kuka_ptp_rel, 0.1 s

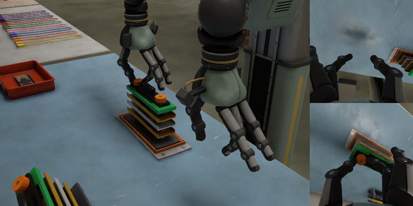R joints 111 10 -109 111 -68 14 68, 427 9 139, 0 1 -100, -55 84 1, 20, tips 0 -20 145, 23 78 145, 0 18 146, -23 79 144. L joints 129 61 -133 115 -75 12 -122, 459 370 148, 0 0 -100, 16 -99 0, 44, tips 0 32 145, 23 -103 129, 0 -30 147, -23 -101 131. Torso joints 730. Base. Camera 813 776 488, -44 -78 -45, -87 50 -1

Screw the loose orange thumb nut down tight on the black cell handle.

R: GRIP(5.4)
R: SET_thumb({thumb_x 0.0, thumb_y -8.0, thumb_z 4.0})
R: SET_middle({middle_x 0.0, middle_y 11.0, middle_z 5.0})
L: GRIP(45.1)
